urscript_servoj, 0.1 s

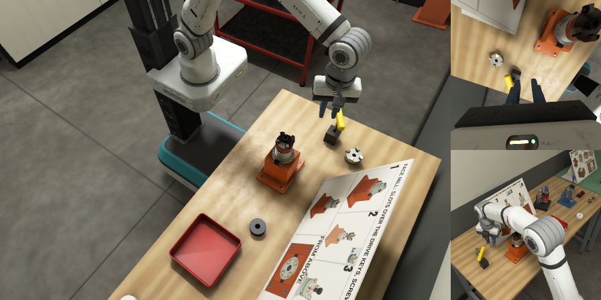R joints 6 25 90 0 65 -124, 610 -57 188, 0 0 -100, -88 -47 0, 22. Torso joints 416. Base. Camera 743 -632 864, -37 39 -84, 80 60 -8
servoj([0.1025, 0.4328, 1.5726, 0.0004, 1.1396, -2.1596])
rq_move(203)
set_torso([0.416])
set_base([0.000, 0.000, 0.0000])

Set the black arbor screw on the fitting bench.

servoj([0.2036, 0.3871, 1.5917, 0.0004, 1.1651, -2.1837])
set_base([0.000, 0.000, -0.0004])
